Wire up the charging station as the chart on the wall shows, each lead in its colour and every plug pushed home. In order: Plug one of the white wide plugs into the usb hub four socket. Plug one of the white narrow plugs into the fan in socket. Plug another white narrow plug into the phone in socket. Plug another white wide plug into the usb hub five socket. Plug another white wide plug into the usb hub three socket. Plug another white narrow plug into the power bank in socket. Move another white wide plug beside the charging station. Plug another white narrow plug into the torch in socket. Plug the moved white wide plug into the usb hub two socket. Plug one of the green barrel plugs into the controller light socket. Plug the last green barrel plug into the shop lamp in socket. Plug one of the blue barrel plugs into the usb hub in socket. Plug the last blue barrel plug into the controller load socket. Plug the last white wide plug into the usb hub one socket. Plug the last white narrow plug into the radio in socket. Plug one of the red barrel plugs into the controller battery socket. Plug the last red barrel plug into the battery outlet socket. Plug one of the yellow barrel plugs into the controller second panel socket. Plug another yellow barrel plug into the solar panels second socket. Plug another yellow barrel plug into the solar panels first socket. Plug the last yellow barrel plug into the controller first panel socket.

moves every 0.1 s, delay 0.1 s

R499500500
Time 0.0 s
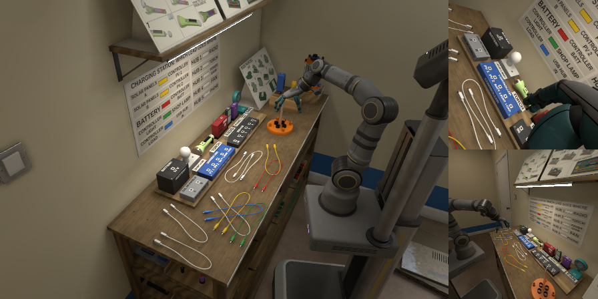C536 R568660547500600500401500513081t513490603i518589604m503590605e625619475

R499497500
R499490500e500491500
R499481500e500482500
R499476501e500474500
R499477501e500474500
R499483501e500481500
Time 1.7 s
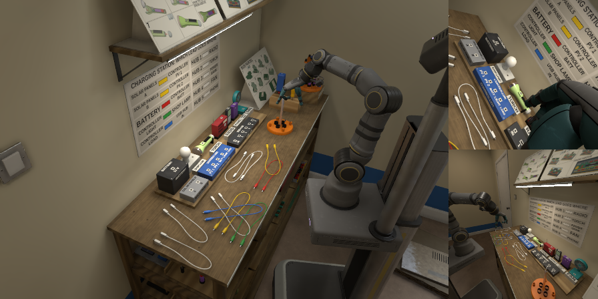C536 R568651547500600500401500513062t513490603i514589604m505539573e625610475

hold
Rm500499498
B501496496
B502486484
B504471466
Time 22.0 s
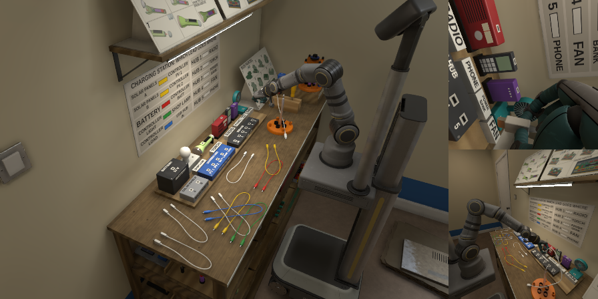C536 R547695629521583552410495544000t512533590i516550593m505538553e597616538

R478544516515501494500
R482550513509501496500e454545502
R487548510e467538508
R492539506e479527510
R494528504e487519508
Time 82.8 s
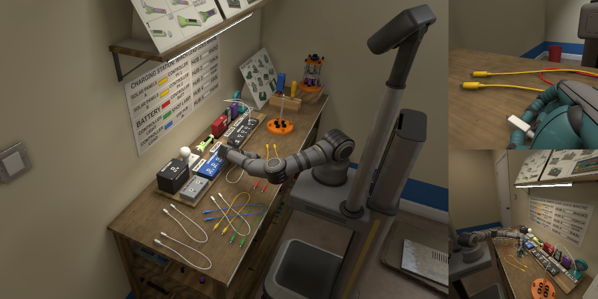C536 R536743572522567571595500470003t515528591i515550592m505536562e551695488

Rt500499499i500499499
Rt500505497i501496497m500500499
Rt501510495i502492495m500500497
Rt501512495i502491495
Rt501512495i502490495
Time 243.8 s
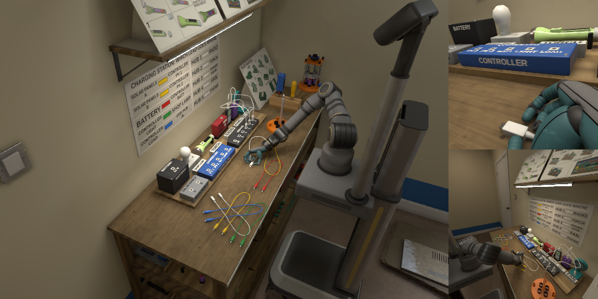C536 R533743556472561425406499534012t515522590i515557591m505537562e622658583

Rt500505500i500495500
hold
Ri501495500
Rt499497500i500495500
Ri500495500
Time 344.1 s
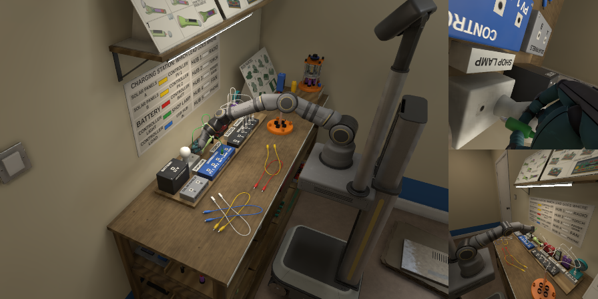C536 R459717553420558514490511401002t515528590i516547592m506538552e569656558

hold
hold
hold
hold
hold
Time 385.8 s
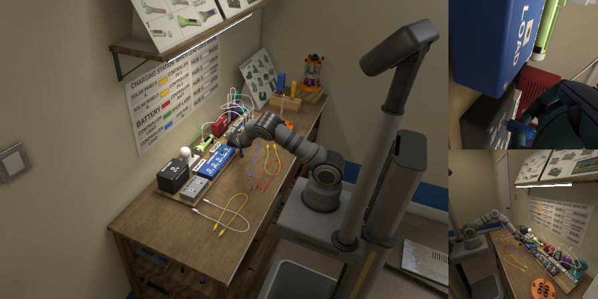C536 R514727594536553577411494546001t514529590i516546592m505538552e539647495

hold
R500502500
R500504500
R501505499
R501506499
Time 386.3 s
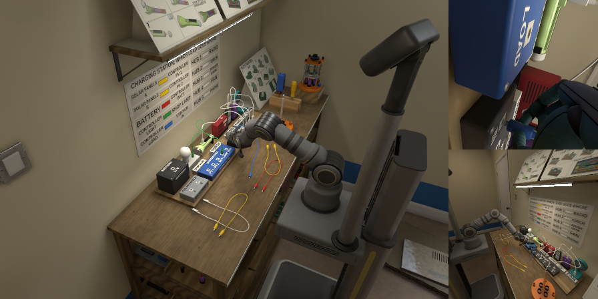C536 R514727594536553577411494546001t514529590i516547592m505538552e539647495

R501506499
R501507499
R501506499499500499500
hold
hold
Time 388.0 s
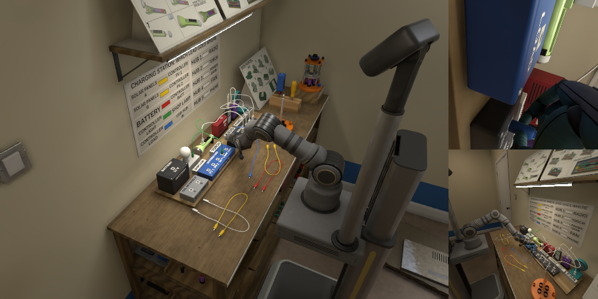C536 R514729594536553577411494546000t512530590i515547592m505538552e539648495

R501498500
R501497500
hold
hold
R501500499t504518489i504482487
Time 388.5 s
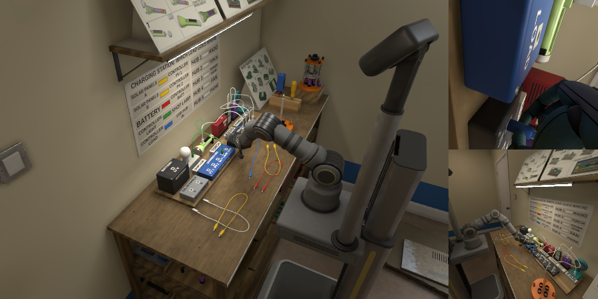C536 R514729594536553576411494546001t514529591i516547592m505538552e539648495

R501501499t501507497i501493496
Rt500499500i500500501
Rt500499500i500501500
R499499496t500498500i500501500
R497494492t500498499i500502499
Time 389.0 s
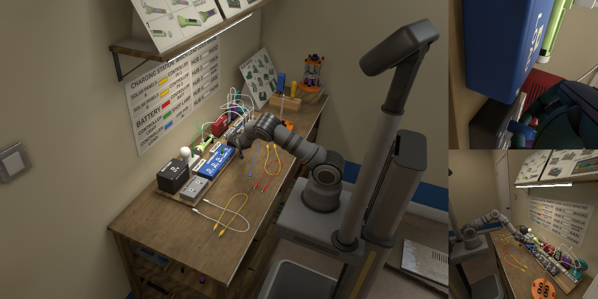C536 R514729594536553577411494546004t513528591i515549593m505538552e539648495

R494484486499500500500t500494500i499506499m500499501
R492472483498500500500t500493500i499510498m500499505
R493458485496500501500t500495500i499507499m500498506
R495447491494500501500t501498500m500499506
R499439496491500501500m500500505
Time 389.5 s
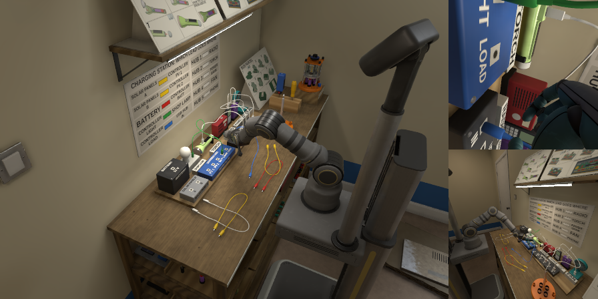C536 R512719588536555575411495546014t513521591i514558592m505536557e540641489

R502438498489500502500m500500504
R506441497486500504500
R511448495484500506500
R517461493482500507500
R521474492481500508500e528477501
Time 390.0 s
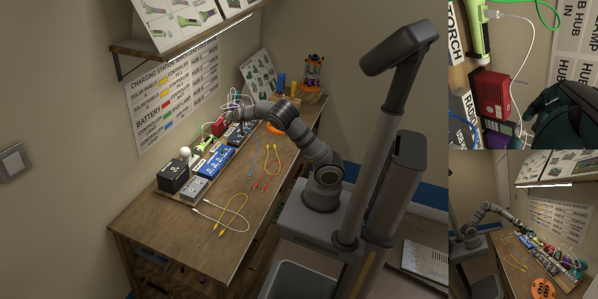C536 R513695586532570564411499546014t514521591i514558592m505536562e549627482

R523485491480500509500e528481505
R523489491480500510500
R523491490480500510500
R523492490480500510500
R523493489480500510500
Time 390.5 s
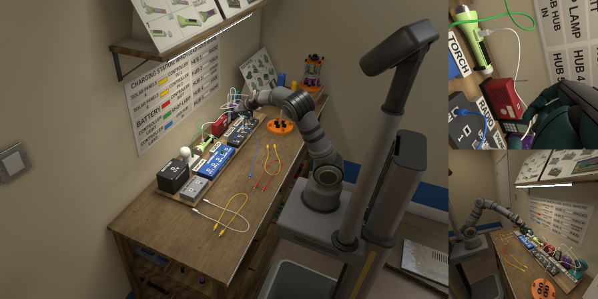C536 R523689581521588541411500546014t514521591i514558592m505536562e561619483

R523493490480500510500
R523493490480500510500
R523492490480500510500
R522493490481500509500
R520493491482500509500
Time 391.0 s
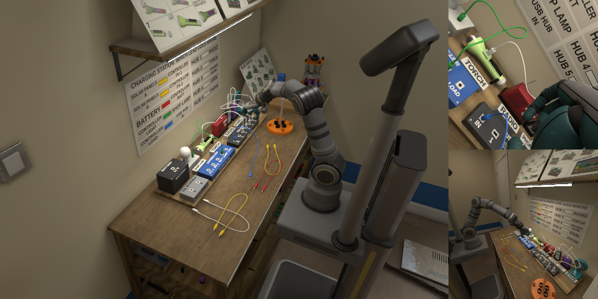C536 R532687576507599515411500546014t514521591i514558592m505536562e568616487

R517495492485500507500
R514496494488500506500
R509497496492500504500
hold
hold
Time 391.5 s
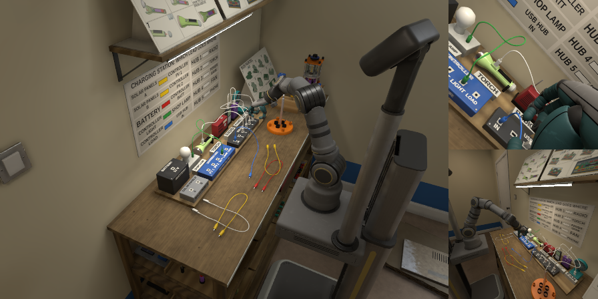C536 R538685572498600496411500546014t514521591i514558592m505536562e571616490

hold
hold
R499503497497499501500
R499505493493498503500
R499508488487497506500
R499510484484496508500
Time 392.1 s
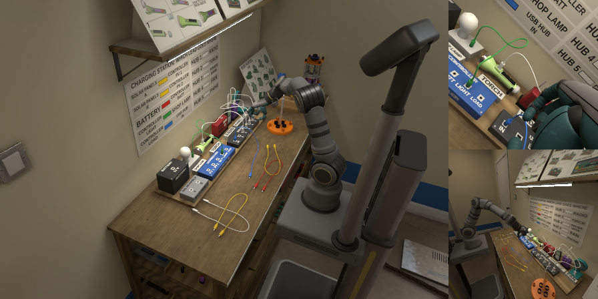C536 R538686570496599491411500545014t514521591i514558592m505536562e571617491

R499512482481495509500
R499514481480495509500
R499515481480495509500
R499517481480495508500
R499520480480495508500
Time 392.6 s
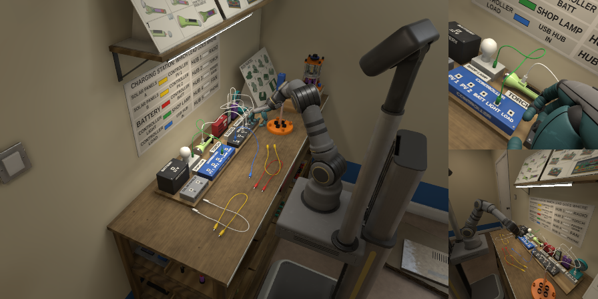C536 R537691562485592464408500539014t514521591i514558592m505536562e570620497

R499523480480495507500e492518522
R498526480479495507500e491521523
R498529480479495507500e491524524
R498532480479495507500
R498535481480496507500
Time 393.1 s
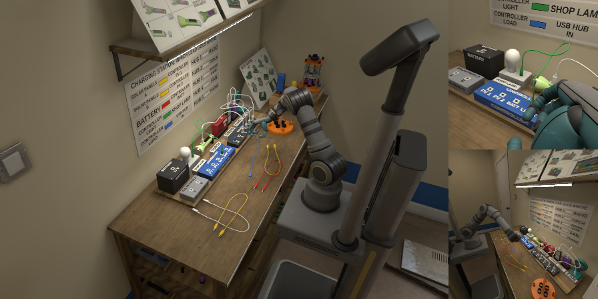C536 R536701552479576438405500532014t514521591i514558592m505536562e567628507

R499543482482496506500
R499551485484496504500
R499553490490497503500
R499549495
R500539498
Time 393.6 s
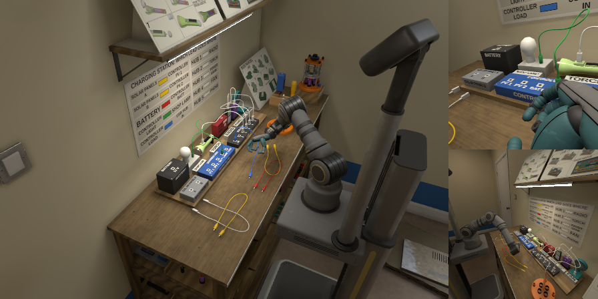C536 R535720546478558421404500526014t514521591i514558592m505536562e565642518

R500529499
R500517500
R500508500
hold
hold
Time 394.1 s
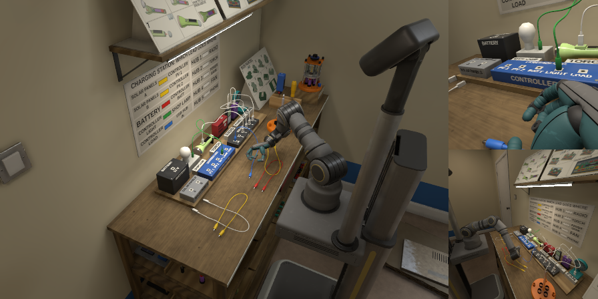C536 R535729545478558421404500526014t514521591i514558592m505536562e565650522

hold
R496505491499501500500e493500496
R492512482
R487520471
R485525467500501500500
R487527471
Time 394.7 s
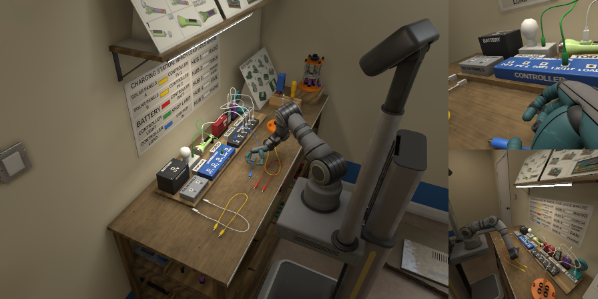C536 R533733540477557421404500527014t514521591i514558592m505536562e563650521

R491527480
R496521490500501499500
R499514496
R500507499
hold
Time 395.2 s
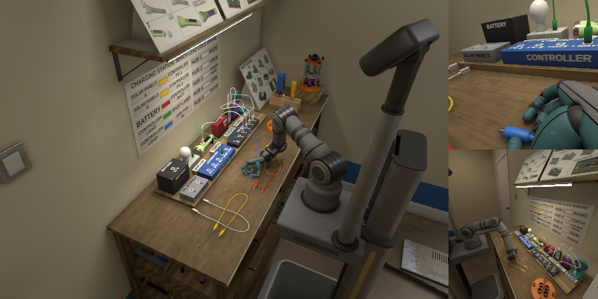C536 R530742532477557421404500529014t514521591i514558592m505536562e560653521

hold
R500500499t500501500m501501501
R500496499i500499500
R503496499
R506498499
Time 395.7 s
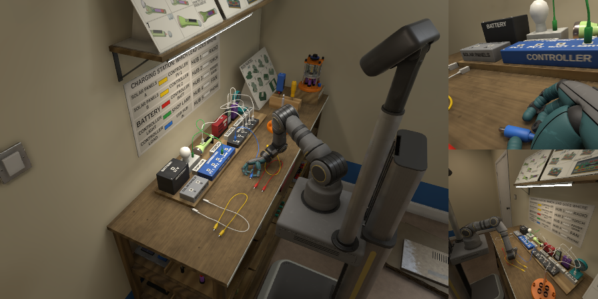C536 R530742532476558422404500529013t515521591i514558592m505537562e560653520

R506502500
R504506500
hold
R501505500500500500500m500499499
hold
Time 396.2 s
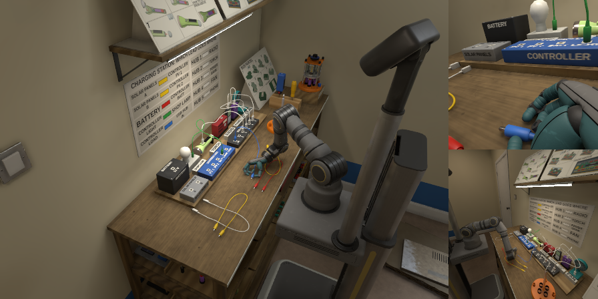C536 R531742532476557422404500529013t515522591i514557592m505537563e561653521

Rm500499499
hold
hold
Rt500505500i501495500
R500503499
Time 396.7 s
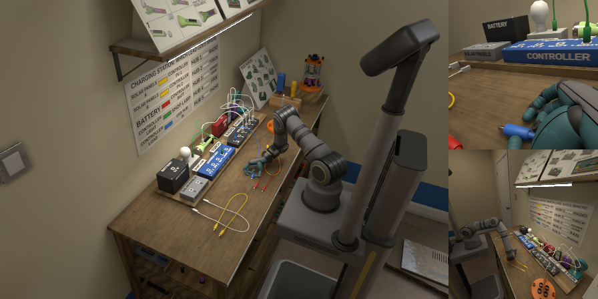C536 R531743532476558422404499529012t515522591i514557592m505537563e561653521

hold
Ri500495500
Ri500495500
Rt499502499i500495500
Rt499497500i500495500
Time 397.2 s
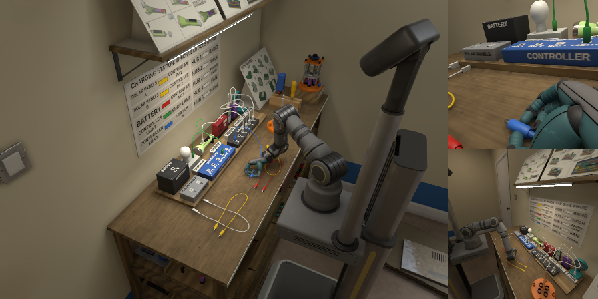C536 R531743532476558422404499529004t515527591i515550592m505537563e561653521

Rt500501498i501498498
Rt500506497i501494496m501500498
Rt501512494i502491493m501500497
Rt501512495
Rt501512495i502489495
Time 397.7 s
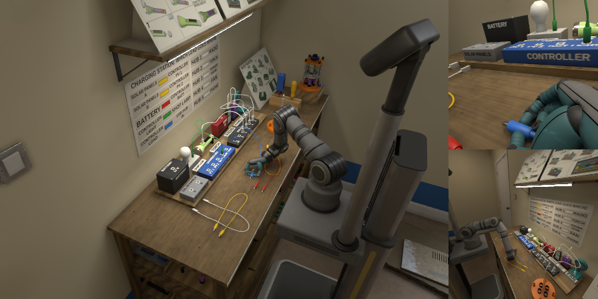C536 R531743532476558422404499529003t515527590i516547591m505537561e561653521

Ri502489494m500500497
hold
R501502499t501513494i501489493
R501500499m501500497
R500494499
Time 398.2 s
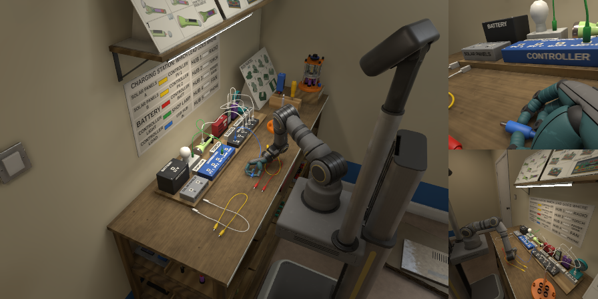C536 R531743532476558422404499529003t515527590i517547591m504539560e561653521

R500486499
R500476499i500488493m500500498
R500467500t502509496i499492495m500500498e499476488
R500465500m500500498
R500468500t502510496i501490494m500500498
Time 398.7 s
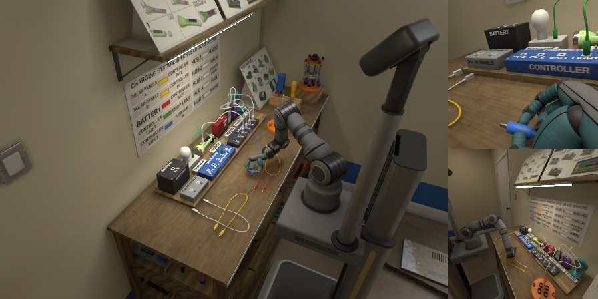C536 R532735532476558422404500529003t513528590i515547592m505539556e561648519

R499477500t502511495i502489494m500500498
Rt502513494i502488492
Rt502509496i499491495m500499498
R500499500t502506498i499494497
hold
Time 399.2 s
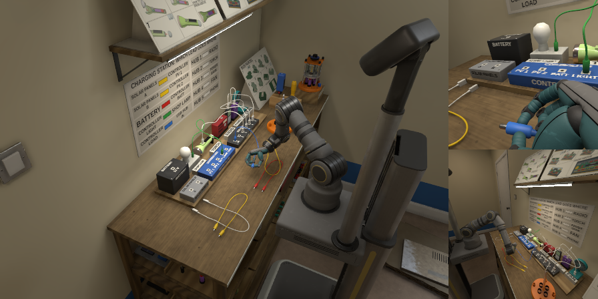C536 R531727532477557422404500529002t513528590i516547592m505539554e561641515

hold
Ri501493496
R499499501501499500500
R498497502503496499500
R496493505507492498500
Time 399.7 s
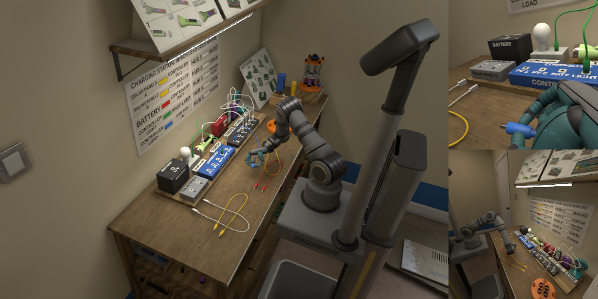C536 R532727532477558422404500528002t514528590i515547592m505538553e561641515

R495490507511488498500
R493487510514486498500
R493485511515484498500
R492485511516483498500
R492485510516483499500
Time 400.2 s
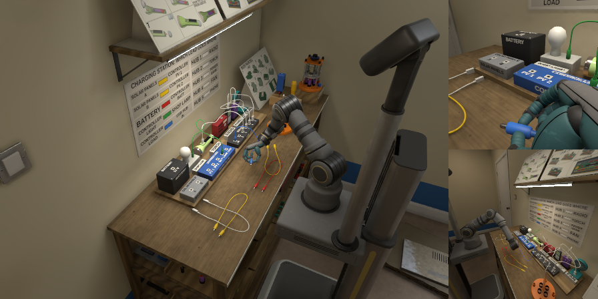C536 R530723536493571430401500510002t514528590i515547592m505538553e560638512

R492485510516483500500
R493485510516483501500
R493484511516483502500
R493485511516483503500
R493485510516483504500
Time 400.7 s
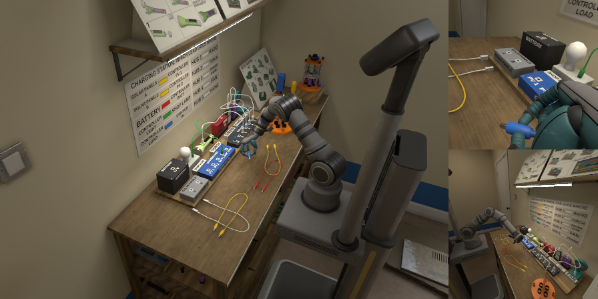C536 R527717541507585448401499485002t514528590i515547592m505538553e559635508

R492485510516483504500
R493485510516483505500
R493486510515483505500
R493487510515483506500e498497493
R493490510514484507500
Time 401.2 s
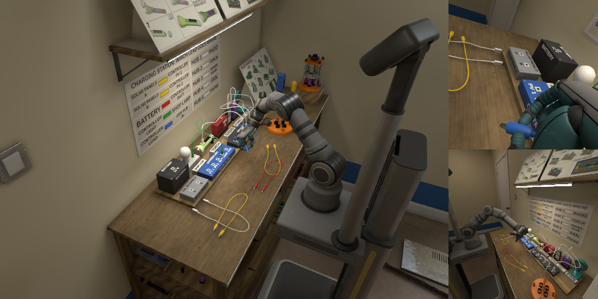C536 R524711546511595472408499461002t514528590i515547592m505538553e559632505

R493492510514484508500
R493495511513483509500
R493497511513483509500
R493499511513483510500
R493500510512484511500
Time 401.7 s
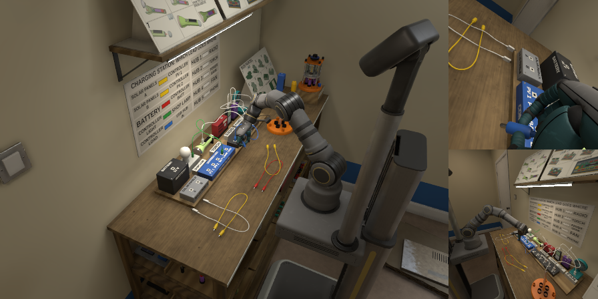C536 R521709551504600493420499440002t514528590i515547592m505538553e558632504

R494501510512483511500
R494501510511484512500
R494501510511483512500
R494501510510484513500
R494501510510483513500
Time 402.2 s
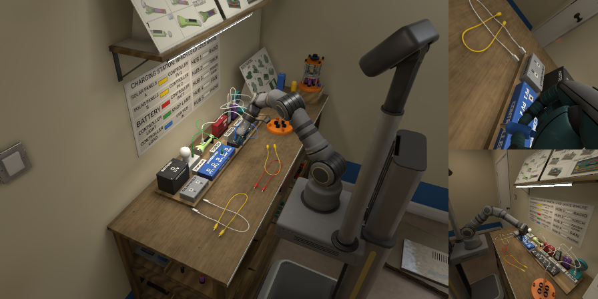C536 R518709556487599509437499422003t514528590i515547592m505538553e560632505

R494501510509484514500
R494501511508483514500
R494502511507483515500
R494501511506483515500
R494501510506484515500
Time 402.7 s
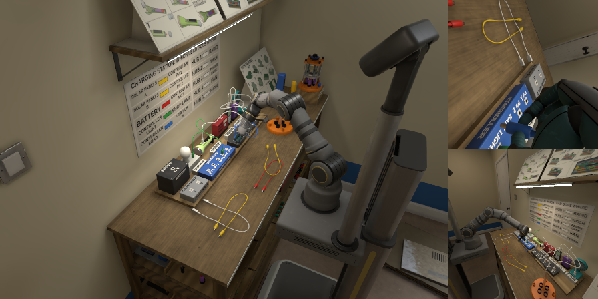C536 R515710560464592515459498409003t514528590i515547592m505538553e561635510

R495502510505484515500
R494504510504484514500e521516525
R490506511503484515500e532524534
R486506515503485515500e535534538
R479509519502489513500t501508497i502492496e519547531
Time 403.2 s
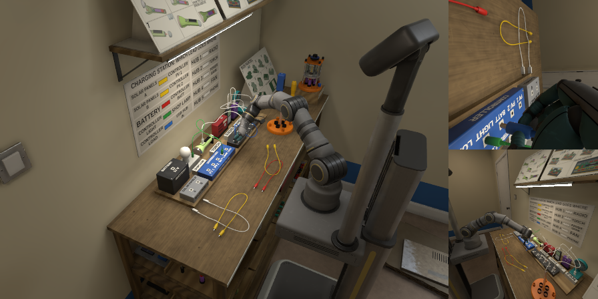C536 R511712564443582509482498402002t514528590i515547592m505538553e567642518

R474513519501494508500t501509496i502491495
R474516516t502511496i502490494
R479514511t502512495i501489493
R487509506501500501500t502513494i501487492
Rt502512495i502488493
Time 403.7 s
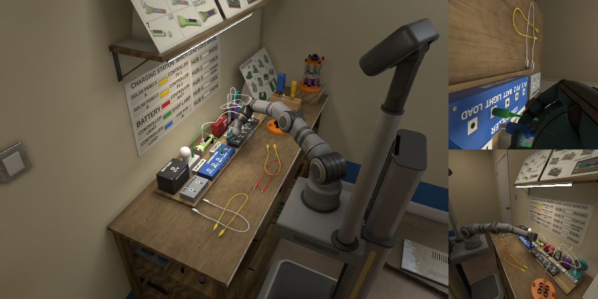C536 R501717571435576505490498401002t514528591i516547593m505538553e568662527

Rt501508496i501492495
Rt501507497i500493496
hold
hold
hold
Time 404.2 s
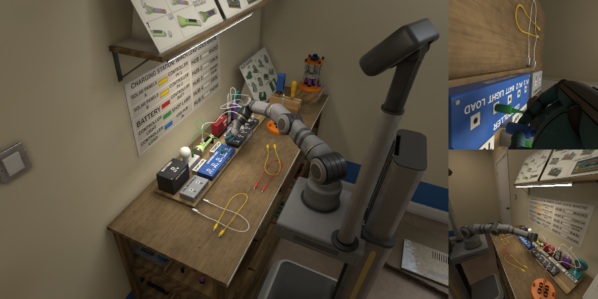C536 R501717571435575505490498401002t514528591i515547593m505538553e567665528

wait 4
R502509502502500496500
R504517504503500494500
R504520503503500494500
R502515502502500496500
R500509500
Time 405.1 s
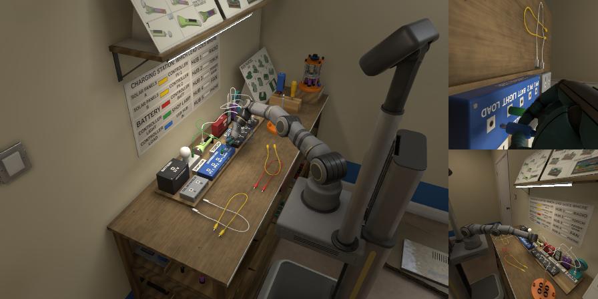C536 R502722572439579507490502400002t514528591i515547593m505538553e566668527

hold
hold
R500500500
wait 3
R499501500500500501500
R499502499
R498502499
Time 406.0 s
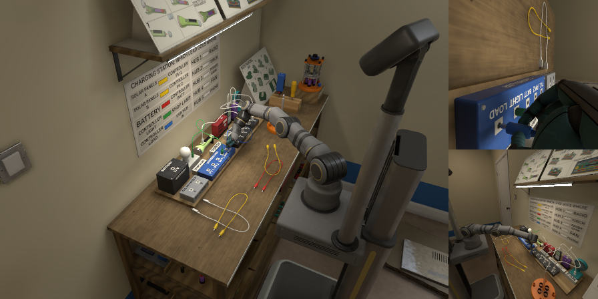C536 R502724572440579508490502401002t514528591i515547593m505538553e566669527

R498502498500500501500
R497502498
R497502498
R498502499
R499502500
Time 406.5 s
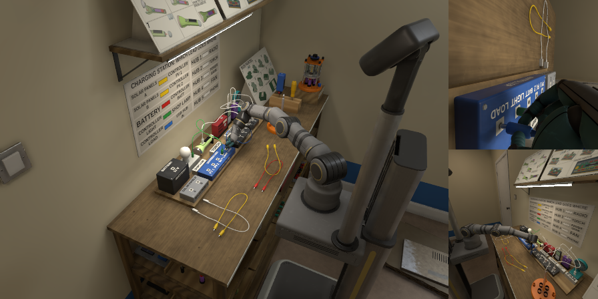C536 R501725572439578508490502401002t514528591i515547593m505538553e566669527

R501503500
R502503501
hold
Rt502508497i502491495
Rt502509496i502490494
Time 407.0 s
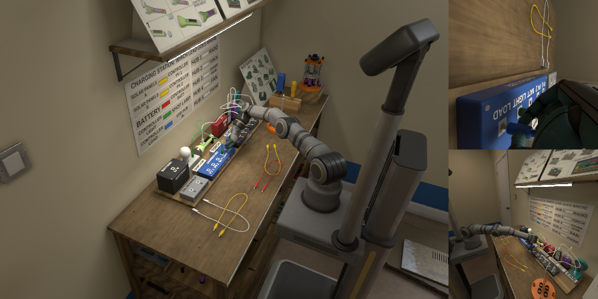C536 R501726572438578508490502401002t514528590i515547593m505538553e566670527

Rt502511495i502489493
Rt502512494i502488492
Rt502513494i502486492
R501502501t503519489i502481486
R501503502t505524484i504477480
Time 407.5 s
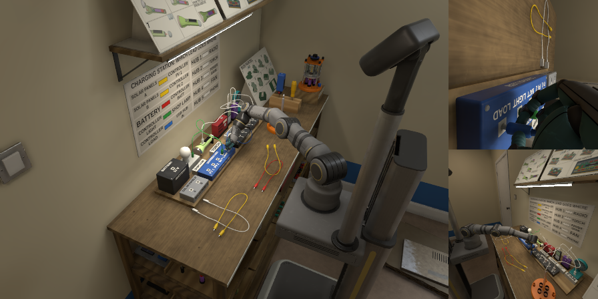C536 R501726572438578508490502400002t514528590i517547593m505538553e565670527

R500504502
R500505502
R500506502
R500507502
R500507502
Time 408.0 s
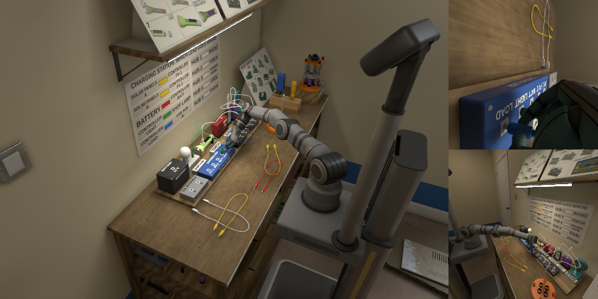C536 R501726572438578508490502401002t513529590i515548593m505538552e565671527

hold
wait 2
R501507502
R501508502
R501510502
R501511502
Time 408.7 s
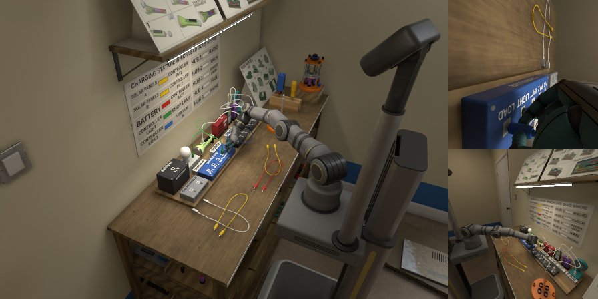C536 R501727572438578508490502400002t513529590i515548593m505538552e565673527

hold
hold
hold
R501504502
R501502501
R500500501
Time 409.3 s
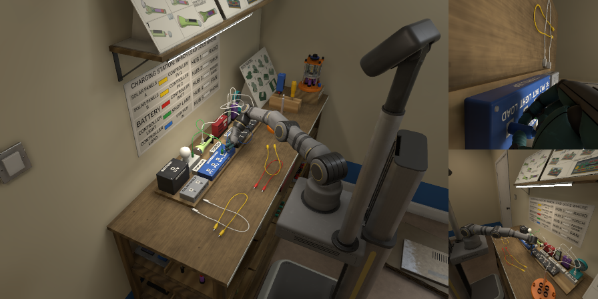C536 R501728572438578508490502400002t513529590i515548593m505538553e565674527

R500498501
R500497501
Rt505524483i506476479
hold
R501497501
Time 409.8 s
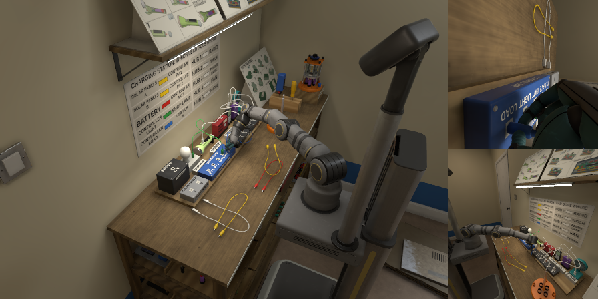C536 R501728572439579508490502400001t514529591i515548593m505538553e565672527

hold
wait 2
R501499501500500500500t504522485i505478481m500500501
R501501501t502512494i502489491m500499504
Rt501498499i500504497m500498507
Rt500492500i499510498m500499508
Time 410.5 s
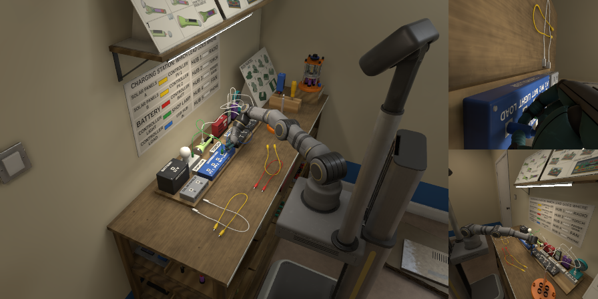C536 R501728572438578507490502400001t514529591i516548593m505538553e565672527

R504497500t500491500i496510498m500500507
R506491499i497508500m500500506
R510479498500500499500t500497500i499502500m500500504
R514469497500500498500m500500502
R514455496499500496500t500501500m500500499
